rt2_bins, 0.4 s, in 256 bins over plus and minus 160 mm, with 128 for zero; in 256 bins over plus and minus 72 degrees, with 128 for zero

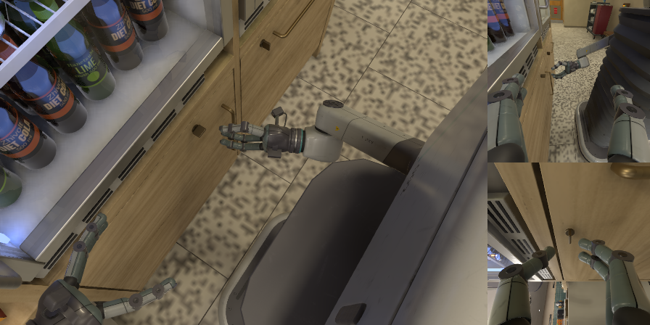R 408 -174 657, 88 47 0, 2 -4 -100, 35, tips 0 -29 145, 12 23 146, -12 23 146. L 350 152 872, -8 -94 -33, -100 9 -1, 126, tips 0 75 145, 12 -74 147, -12 -74 147. Camera 166 107 1475, 19 -28 -94, -83 -56 0

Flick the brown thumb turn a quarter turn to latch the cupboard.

0 132 131 126 131 129 128 188 128 125 130 128 134 130 128 134 130 128 128 128 128 128 128 0 128 128 128 128 128 128 128 128 128
